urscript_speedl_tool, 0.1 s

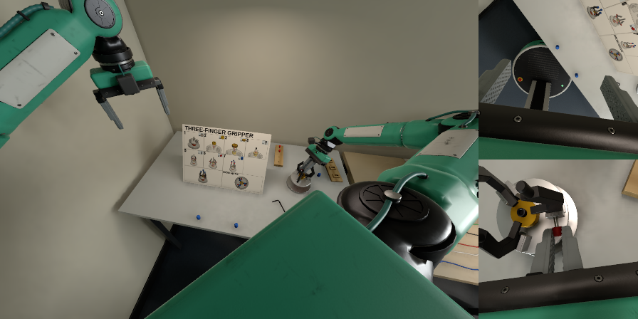R 333 630 519, -47 85 -22, -31 8 95, 10. L -257 236 378, 0 100 0, 82 0 57, 110. Base. Camera 706, 0 73 68, 100 0 0

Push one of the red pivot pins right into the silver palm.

speedl(in_tool([0.013, 0.000, 0.011, 0.00, 0.00, 0.00]), a=5) # right
rq_move(254) # right
speedl(in_tool([0.000, 0.000, 0.000, 0.00, 0.00, 0.00]), a=5) # left
rq_move(0) # left
set_base([0.000, 0.000, 0.00])
